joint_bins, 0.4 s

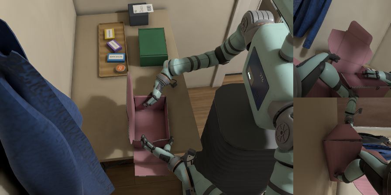R joints 8 24 -19 109 70 -45 -70, 466 -106 891, 74 18 -64, 5 95 32, 18, tips 14 25 104, 17 54 105, 4 56 104. L joints 15 50 -46 109 48 8 64, 415 89 927, 10 -97 -23, -98 -6 -18, 81, tips 13 19 98, 18 -99 99, 3 -99 101. Torso joints 298. Base. Camera 457 596 1881, 0 -59 -80, -100 1 -1

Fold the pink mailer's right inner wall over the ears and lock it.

143 147 126 125 172 104 162 67 127 111 133 128 141 132 129 134 130 127 128 128 129 128 128 128 255 128 129 128 128 128 128 128 128 128 128 128 128 128
